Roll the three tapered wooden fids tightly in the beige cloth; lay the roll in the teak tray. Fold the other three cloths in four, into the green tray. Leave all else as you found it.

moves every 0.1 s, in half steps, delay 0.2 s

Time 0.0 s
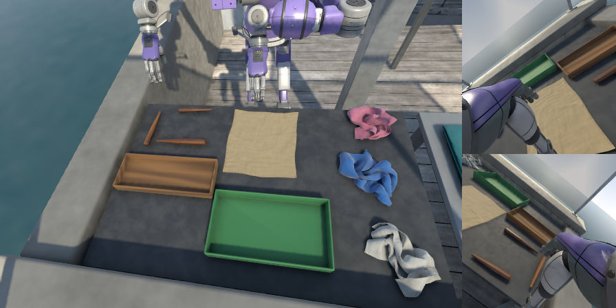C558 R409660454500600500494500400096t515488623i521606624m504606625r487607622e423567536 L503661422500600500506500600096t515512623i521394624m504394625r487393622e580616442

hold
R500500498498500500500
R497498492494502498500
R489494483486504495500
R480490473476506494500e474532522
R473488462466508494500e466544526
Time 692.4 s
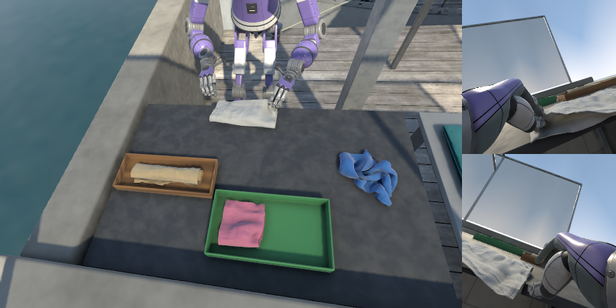C558 R456702459517562423484425436040t515519624i521574625m504574625r487575621e425692582 L522704440448561440510574566000t513459624i522452625m503453626r487453622e585693549

R487502509500518468500
R491504507500516468500r500501500
R492504505500516468500
R494504506502516468500t500499500
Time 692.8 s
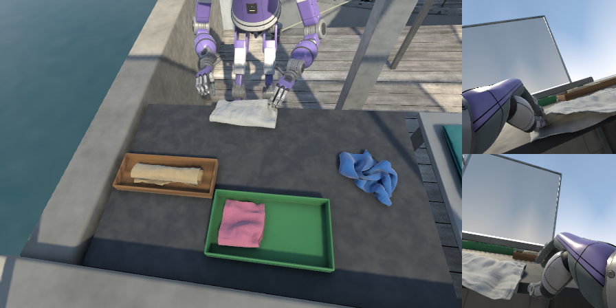C558 R452702462520558421464430439041t515519624i521575625m504575625r487575621e433695587 L522704440448561440510574566000t513459624i522452625m503453626r487453622e585694549

R496502506502516468500
R494502506502516468500i500501500m500501500
R494502504502516468500
R496502504502516466500r500501500e534502502
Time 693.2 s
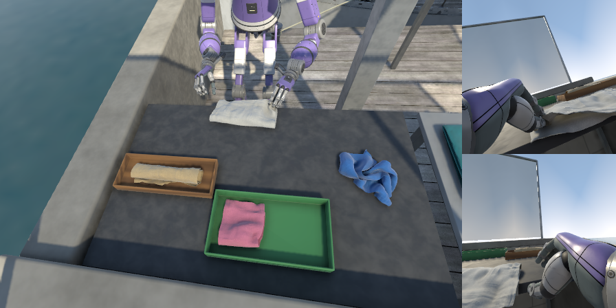C558 R451703463525552419439443445042t514518624i521575625m504575625r487576621e444696589 L522704440448561440510574566000t513459624i522452625m503453626r487453622e585694549

R498502504502516468500e522502502
R498502504502516468500t501499500m500501500e512502499
R498504504504514468500e504502498
R498504504504514466500i500501500r500501500e498500496
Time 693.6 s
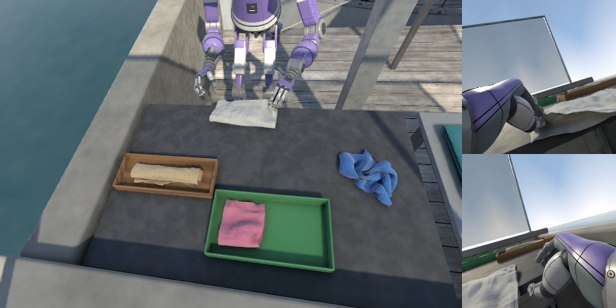C558 R450703464527548416423459451043t514518624i521576625m504576625r487576621e451697590 L522704440448561440510574566000t513459624i522452625m503453626r487453622e585693549

R498502504504514468500t500499500e494500496
R498502504504514468500e492500493
R498502502504514466500e488502493
R498502502504512468500t500499500i500501500m500501500e487502491
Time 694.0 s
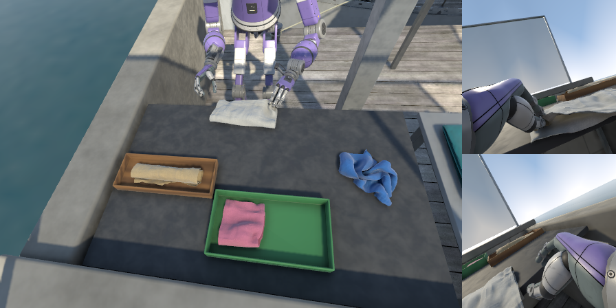C558 R449703465529542414409484461044t515517624i521577625m504577625r487577621e451697589 L522704440448561440510574566000t513459624i522452625m503453626r487453622e585693549

R500504502504512466500e483500491
R500504502504512466500t500499500r500501500e481500489
R500504502506512466500e479500488
R500504502506510466500t500499500i500501500m500501500e479500486
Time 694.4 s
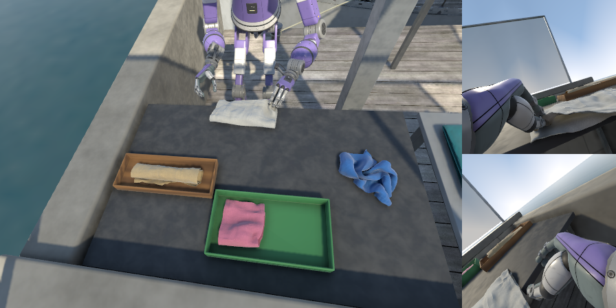C558 R449704465531537413405509470046t515516624i521577625m504577625r487577621e448697588 L522704440448561440510574566000t513459624i522452625m503453626r487453622e585693549

R500504502508510467500
R502504502508510467500t500499500r501501500e501502490
R502504502508510467500e495502488
R502504502508510467500t500499500i500501500m500501500r500501500
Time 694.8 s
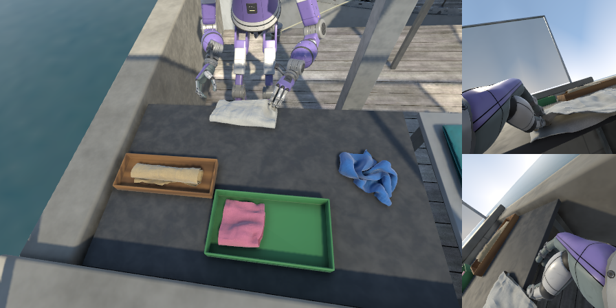C558 R449705465533533412408533478047t515516624i521578625m504578625r487578621e445698585 L522704440448561440510574566000t513459624i522452625m503453626r487453622e585693549

R500504500510508469500r500501500
R502504500510508467500t500499500e503502486
R502506502510508467500e489500487
R502506502510508467500t500499500i500501500m500501500r500501500
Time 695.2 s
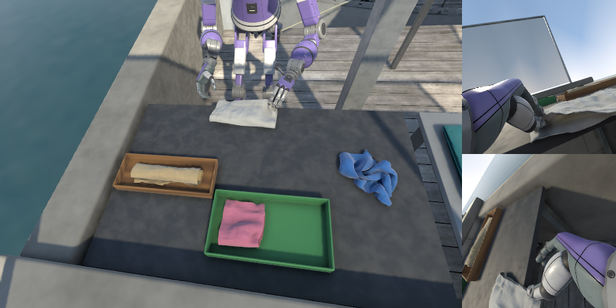C558 R450705466534531411417554486049t515515624i521579625m504579625r488579621e445698583 L522704440448561440510574566000t513459624i522452625m503453626r487453622e585694549

R504506500510508467500e499502486
R504506500510508467500t500499500i500501500r500501500
R504506500512506467500e489500485
R504506500512506467500t500499500i500501500m500501500r500501500
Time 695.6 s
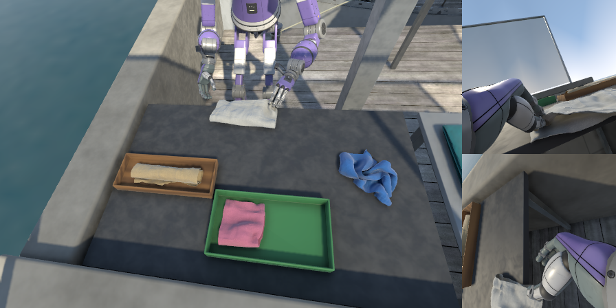C558 R450706466536528411432574496050t515514624i521579625m504580625r488580621e444699580 L522704440448561440510574566000t513459624i522452625m503453626r487453622e585693549

R504506500510506467500
R504508500510506467500t500499500i500501500r500501500e501502488
R504508500512504467500e497502486
R504506500512504467500t500499500i500501500m500501500r500501500e501502486
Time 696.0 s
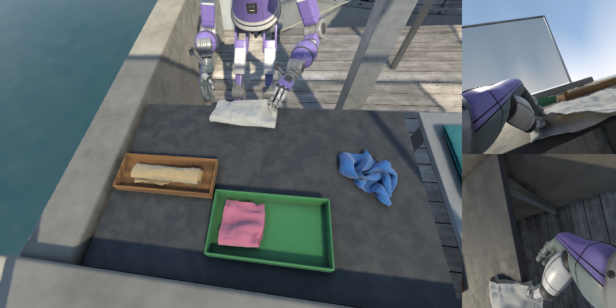C558 R452708466539525412456590506052t515513624i521580625m504581625r488581621e444699577 L522704440448561440510574566000t513459624i522452625m503453626r487453622e585693549

R506506500512504467500
R508508501510504467500
R506506498508502474500
R502504500505502484500
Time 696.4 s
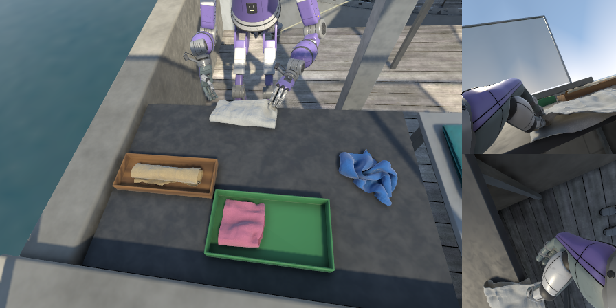C558 R452709466542523412477596514053t515513624i521581625m504581625r488582621e444699574 L522704440448561440510574566000t513459624i522452625m503453626r487453622e585693549

R502502500503500492500
hold
hold
hold
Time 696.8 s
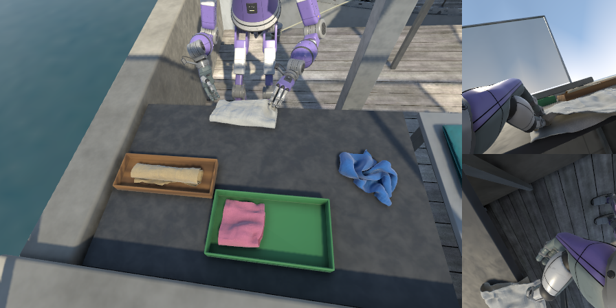C558 R454710466544520413491598518054t515513624i521581625m504582625r488582621e446699573 L522704440448561440510574566000t513459624i522452625m503453626r487453622e585693549

R506502496
R514502495i500499500m500499500
R525504492
R529504490t500502500i500498500m500497500r500498500
R529504488t500505500i500498500m500499500
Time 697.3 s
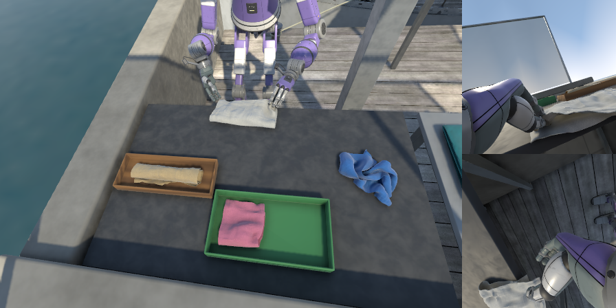C558 R456710465544521413491598518053t515513624i521581625m504581625r488582621e446700572 L522704440448561440510574566000t513459624i522452625m503453626r487453622e585693549

R527504486t500502500i500498500m500498500
R523504486t500502500r500496500
R517502487t501507500i500495500m500497500r500494500
R513500489t500504500m500496500r500496500
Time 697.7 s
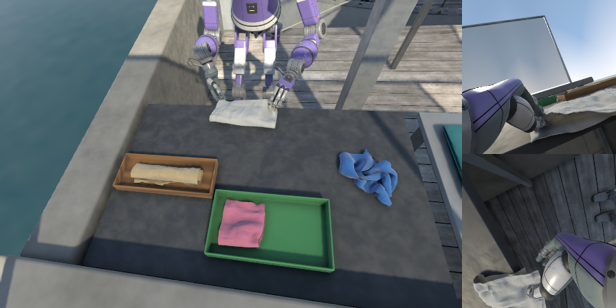C558 R462711462544521413490598518048t515516624i521579625m504579625r488580621e450700570 L522704440448561440510574566000t513459624i522452625m503453626r487453622e585693549

R509500491t500502500i500498500m500499500r500497500
R504502494t500508498i500495499m500496499
R502500498t500501500i500499500m500499500e494500498
Rt500507499i500495500m500498500
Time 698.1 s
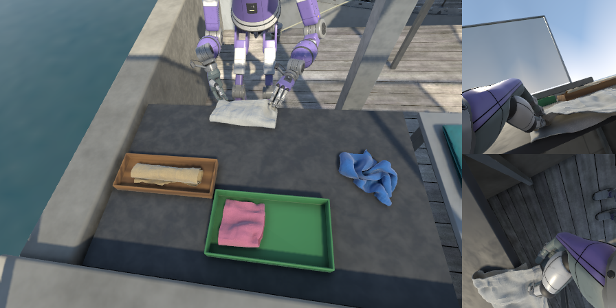C558 R464711460544521413491598518041t515520624i521575625m504576625r488575621e452700568 L522704440448561440510574566000t513459624i522452625m503453626r487453622e585693549

Rt500498501i500499501r500498500
Rt500499500i500499500r500497500
Rt500504499i500497499m500498499r500495500
Rt500502500i500497499m500496500
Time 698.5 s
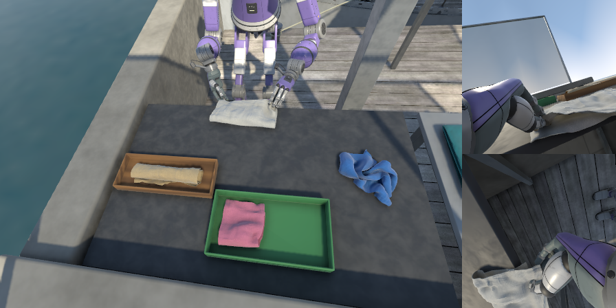C558 R464711460544521413491598518034t515524624i521571626m504574625r488573621e452700567 L522704440448561440510574566000t513459624i522452625m503453626r487453622e585693549

Ri500498500
R502502498m500497501
Rt500502500m500501500
R500500500t501509498i500495499m500499499
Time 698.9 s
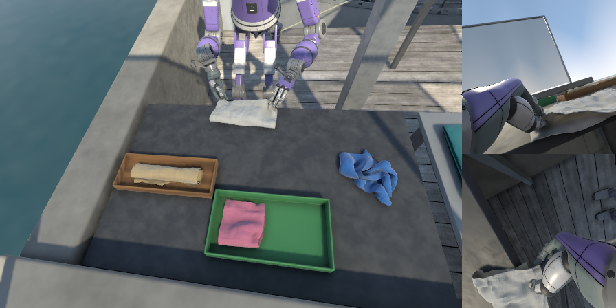C558 R464711460544521413491598518029t515525624i521569625m504571625r488569621e451700567 L522704440448561440510574566000t513459624i522452625m503453626r487453622e585693549

Rt500502500i500497500m500496500r500497500
Rt500501500i500499500m500498500
Rt499497502i500501501m500500501r500499500
Rt500498500m500501500r500498500
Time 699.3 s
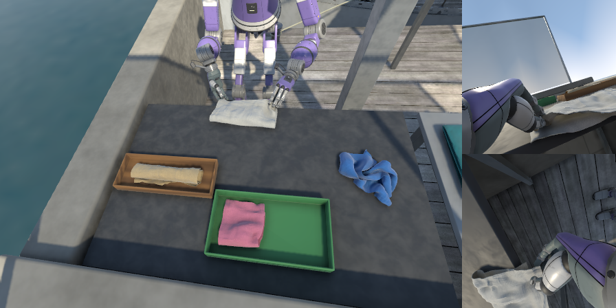C558 R464711460544521413491598518022t516531623i521566625m504569625r488568621e452700567 L522704440448561440510574566000t513459624i522452625m503453626r487453622e585693549

Rt500506499i500496499m500498500r500496500
Rt499500500i500499500r500500501
Rt500502500i500498500m500499500r500497500
Rt500506499i500496500m500499500r500499500
Rt500501500i500498500m500496500r500499500
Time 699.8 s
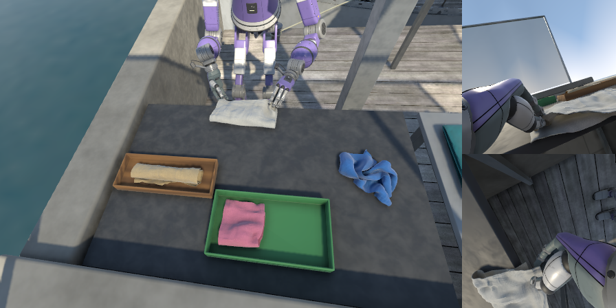C558 R464711460544521413491598518020t515530624i521565625m504567625r488565622e452700567 L522704440448561440510574566000t513459624i522452625m503453626r487453622e585693549

Rt500504499i500497499m500498499r500497500
Rt500498501i500499500m500499500r500498500
Rt500497501i500501500r500497500
Rt500502500i500498500m500499500r500497500
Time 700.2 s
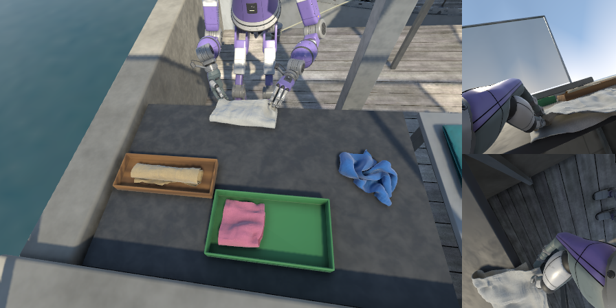C558 R464711460544521413491598518014t515533623i521562625m504564625r488562622e452700567 L522704440448561440510574566000t513459624i522452625m503453626r487453622e585693549

Rt500500501i500499500m500499500r499500500
Rt500502500i499500500m499500500r500499500
Rt501507498i500497499m500498500r500498500
Rt500503500i500497501m500496501r500498500
Rr500499500
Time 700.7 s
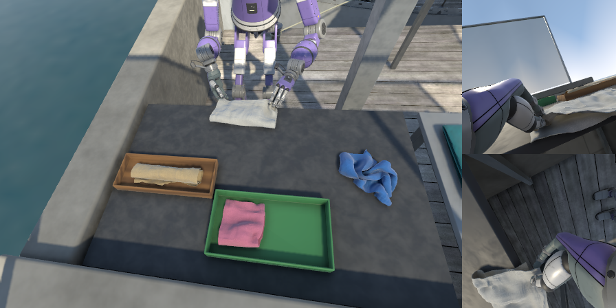C558 R464711460544521413491598518014t515533624i521561625m504564625r487560622e452700567 L522704440448561440510574566000t513459624i522452625m503453626r487453622e585693549

R500498500i500499501m500495500
Rt500503499i500498499m500498499r500496500
Rt499500500i500500499m500498500r500500499
Rt500502500i500498500m500497500r500498500
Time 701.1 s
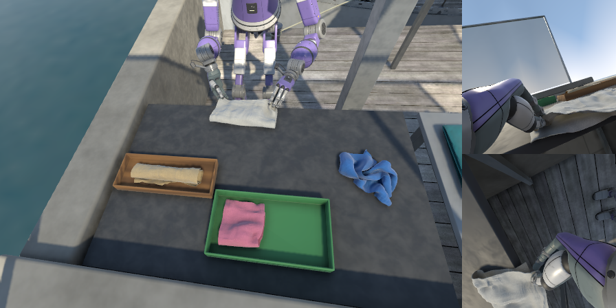C558 R464711460544521413491598518008t515536624i521558626m504560626r487558622e452700567 L522704440448561440510574566000t513459624i522452625m503453626r487453622e585693549

Rt500501500i500499500m500499500r500496500
Rt501508498i500495499m500498499
Rt500502500i500499500r500498500
Rt501506498i500496499m500497499r500498500
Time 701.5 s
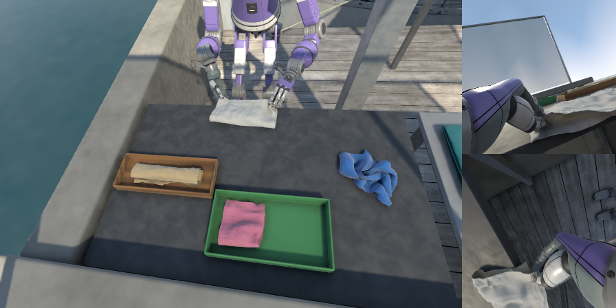C558 R464711460544521413491598518003t515538624i521556625m504557625r487555622e452700567 L522704440448561440510574566000t513459624i522452625m503453626r487453622e585693549

Rt501511496i499493498m500496499r500498500
Rt501514495i499491497m500495499
Rt501514495m500496499r500498500
hold
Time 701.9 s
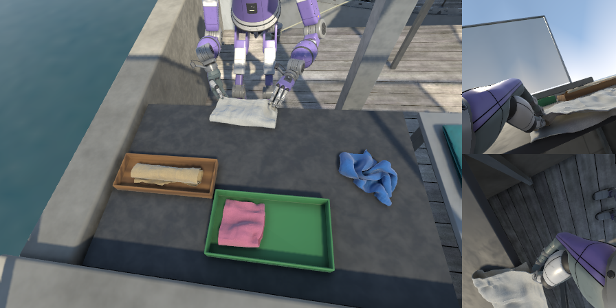C558 R464711460544521413491598518000t515541623i521554625m504554624r487552622e452700567 L522704440448561440510574566000t513459624i522452625m503453626r487453622e585693549

Rt502514494i500490496m500496498r500498500
hold
hold
Rm501497499
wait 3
R500496498
R500492494
R499488490
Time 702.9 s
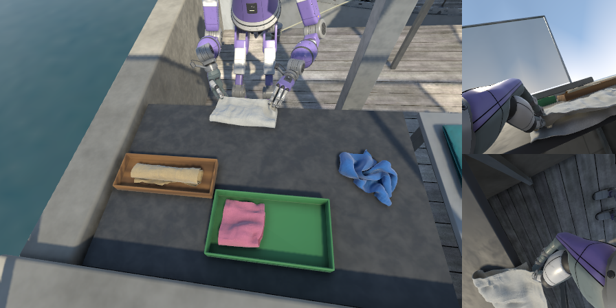C558 R464711460544521413491598518000t516542623i521554625m504553624r487549622e452700567 L522704440448561440510574566000t513459624i522452625m503453626r487453622e585693549

R499488490
R499488488
R499488486
R497488486
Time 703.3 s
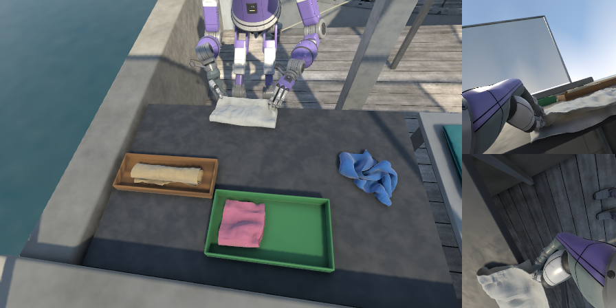C558 R464709458544520413490598518000t516542623i521554625m504553624r487549622e451700565 L522704440448561440510574566000t513459624i522452625m503453626r487453622e585693549

R497490486
R497492484
R497496484
R499496486
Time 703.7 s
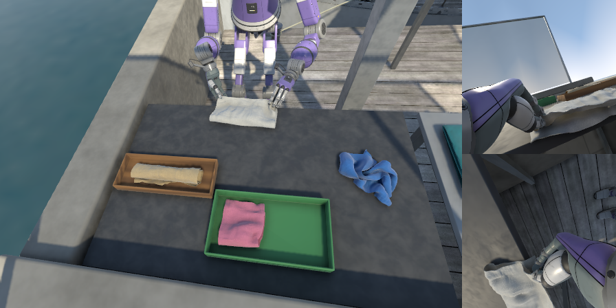C558 R464707456544521413491598518000t516542623i521554625m504553624r487549622e451700561 L522704440448561440510574566000t513459624i522452625m503453626r487453622e585693549

R499498492
R500500496
hold
hold
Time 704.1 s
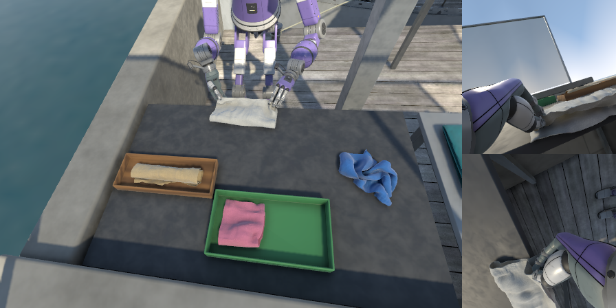C558 R463706452544521413491598518000t516542623i521554625m504553624r487549622e451700558 L522704440448561440510574566000t513459624i522452625m503453626r487453622e585693549

hold
R500492498 L500496498
R498482496 L500490494
R498476494 L499482492
R499472492 L499478490
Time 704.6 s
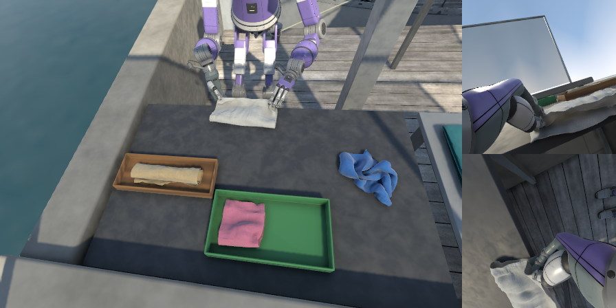C558 R463705452544521413491598518000t516542623i521554625m504553624r487549622e451700557 L522703440448561440510574566000t513459624i522452625m503453626r487453622e585693549

R499470488 L499480488
R499470486 L499480486
R497472484e492492469 L497480486
R497472482e490492469 L497480486
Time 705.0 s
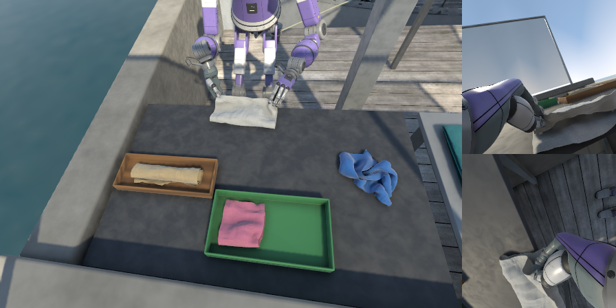C558 R463699450544521413490598518000t516542623i521554625m504553624r487549622e451699553 L522699438449561440510574566000t513459624i522452625m503453626r487453622e586693547

R497476480 L497480484
R498478476 L497480482
R496480474 L497484480
R496480474 L497484480
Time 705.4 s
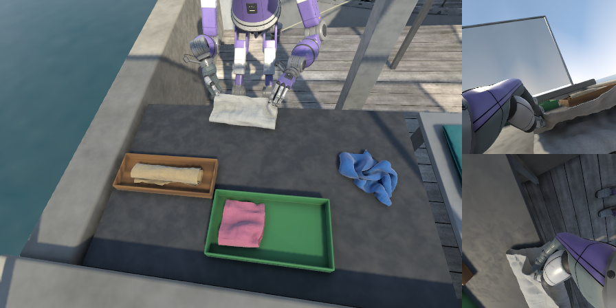C558 R462693446544521413491598518000t516542623i521554625m504553624r487549622e449697546 L521695434448561440510574566000t513459624i522452625m503453626r487453622e585693543

R496482474 L497484480
R496484476 L499486482
R499496488 L501496492
R500508502 L500506504
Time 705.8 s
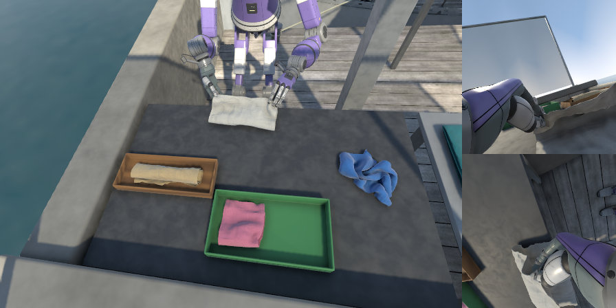C558 R462689441544521413491598518000t516542623i521554625m504553624r487549622e449695539 L520691430448561440511574566000t513459624i522452625m503453626r487453622e585692538

R503518514 L501514514
R503522518 L503518520
R503524520 L503520520
R503526520 L503522518
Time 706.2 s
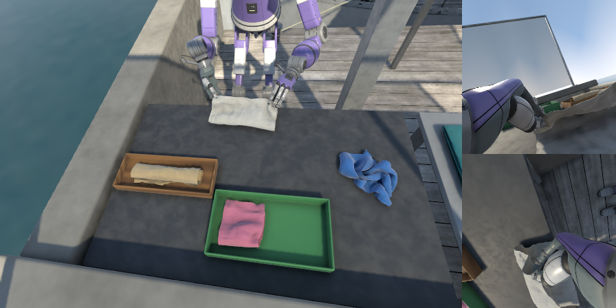C558 R461690440544521413491598518000t516542623i521554625m504553624r487549622e449695540 L520692430448561440511574566000t513459624i522452625m503453626r487453622e585692539

R503526520 L503520518
R503526520 L503522518
R503524520e496508530 L501520516
R503526520 L501520514
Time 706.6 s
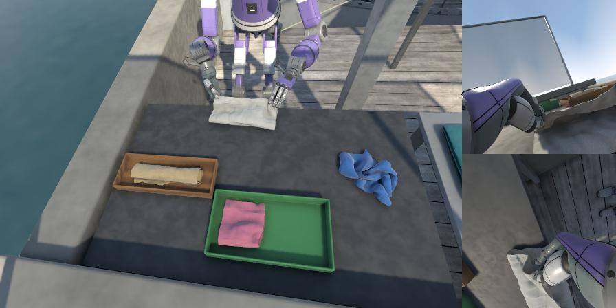C558 R462696445544521413491598518000t516542623i521554625m504553624r487549622e450697546 L521697434449561440510574566000t513459624i522452625m503453626r487453622e585693543

R503528520 L501520512
R503524518 L503520510
R503520514 L501516508
R501514508 L500510504
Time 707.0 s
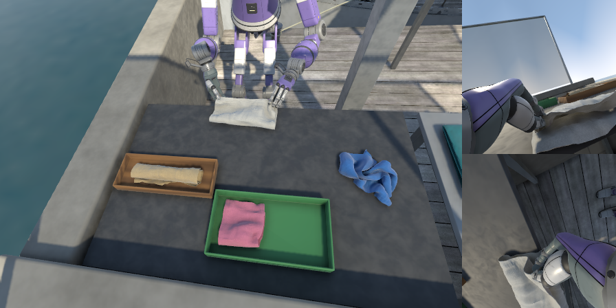C558 R463701449544521413491598518000t516542623i521554625m504553624r487549622e450699553 L522701437449561440510574566000t513459624i522452625m503453626r487453622e585693547

L500504502
R500502502
hold
hold
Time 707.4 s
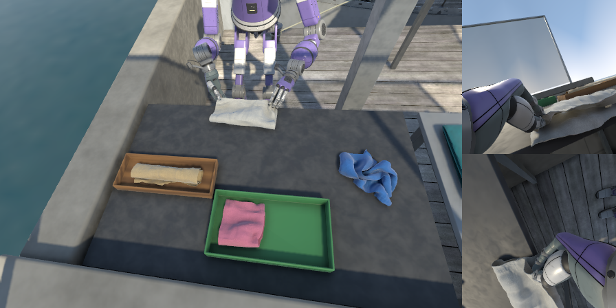C558 R463704451544520413491598518000t516542623i521554625m504553624r487549622e451700556 L522703438448561440510574566000t513459624i522452625m503453626r487453622e585694548

R500492496 L500498498
R499484492 L498494496
R499476486 L499490492
R497470484 L499486490
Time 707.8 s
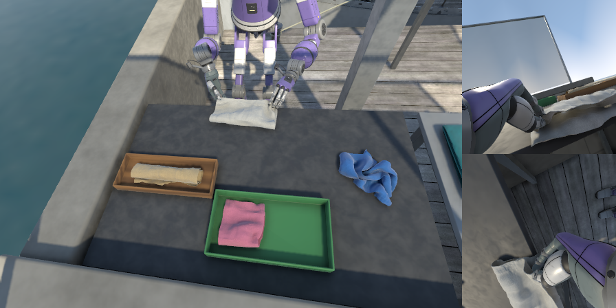C558 R463704451544521413491598518000t516542623i521554625m504553624r487549622e451700555 L522703439448561440510574566000t513459624i522452625m503453626r487453622e585693548

R497472482 L499486490
R497470480 L499486490
R498472478 L499486488
R498474476 L499484488
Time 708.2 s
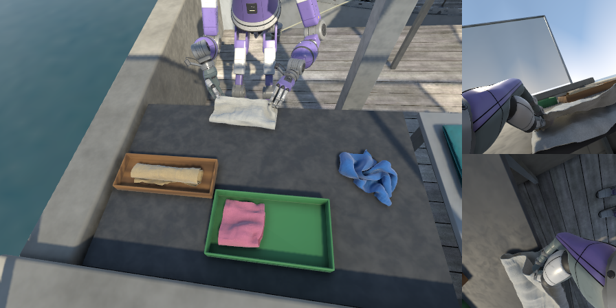C558 R463698448544521413490598518000t516542623i521554625m504553624r487549622e450698550 L521701437449561440511574566000t513459624i522452625m503453626r487453622e585693546

R496476474 L499484488
R496480474e490488467 L499486488
R496480472e490486467 L497486486
R496482472 L497486486
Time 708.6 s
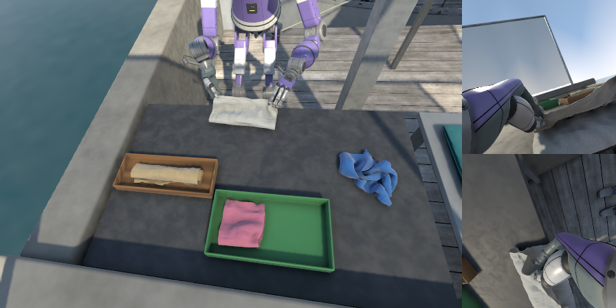C558 R462692442544521413491598518000t516542623i521554625m504553624r487549622e450696542 L521697434448561440510574566000t513459624i522452625m503453626r487453622e585693543

R496484470 L499488488
R496486470 L499488488
R496490476 L499490490
R497500484
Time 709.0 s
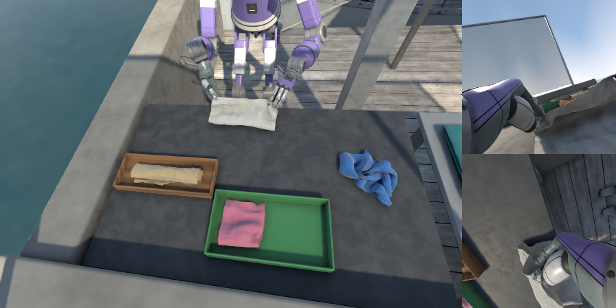C558 R461689436544521413491598518000t516542623i521554625m504553624r487549622e448693536 L521695431448561440510574566000t513459624i522452625m503453626r487453622e585692540

R500514500 L500506504
R501524512 L501514510
R503530518 L503518512
R503530520 L503518514
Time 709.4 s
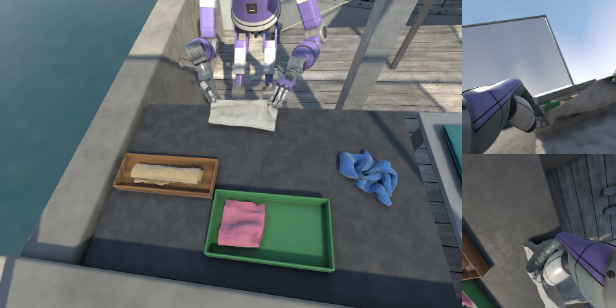C558 R460688433544521413491598518000t516542623i521554625m504553624r487549622e448692533 L520693430448561440510574566000t513459624i522452625m503453626r487453622e585692539

R503528520 L501518514
R502526522 L501516514
R502526522 L503516514
R504526524 L503514514
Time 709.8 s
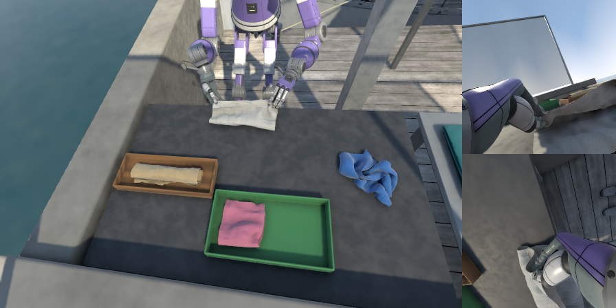C558 R461694437544521413490598518000t516542623i521554625m504553624r487549622e449695539 L521697433448561440510574566000t513459624i522452625m503453626r487453622e585693542

R504522526e498510534 L501514514
R504520528e498508534 L501512512
R504520530e500508534 L501512512
R504518528e502508532 L503512512
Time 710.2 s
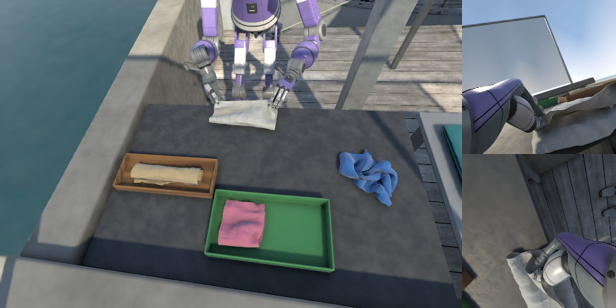C558 R462699441544521413491598518000t516542623i521554625m504553624r487549622e450697546 L521700436449561440511574566000t513459624i522452625m503453626r487453622e585693545

R504512522 L501508510
R503508516 L502504506
hold
R500502502 L500502500
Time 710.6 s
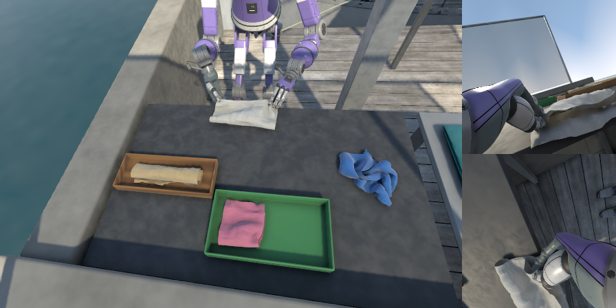C558 R463704448544521413491598518000t516542623i521554625m504553624r487549622e450699553 L522703439448561440510574566000t513459624i522452625m503453626r487453622e585693548

hold
hold
R500502506
R501504512t501514495
R503502516t500510496i499493497m500498499r500502500
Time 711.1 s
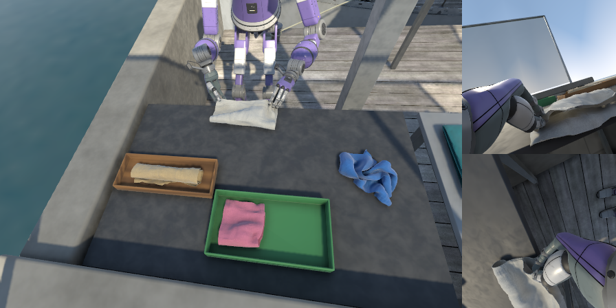C558 R463704449544521413491598518000t516542623i521554625m504553624r487549622e450699554 L522703439448561440510574566000t513459624i522452625m503453626r487453622e585693548

R503500514t499501499i499499499m500502500r500506500
R501500510t499494501i500503500m500505501r500508500
R500498504r500507500
R500496502t500489501i500507500m500507500r500508500
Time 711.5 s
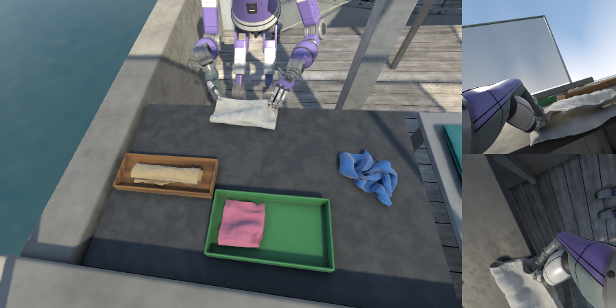C558 R463704452544521413490598518000t516542623i521555625m504553624r487551622e451700557 L522703439448561440510574566000t513459624i522452625m503453626r487453622e585693548

R500496502t500495501i500503500m500503500r500504500
R502498504t500494500i500506500m500506500r500506500
R500500506t500498500i500502500m500503500r500503500
R499500510t500495500i500506500m500506500r500506500
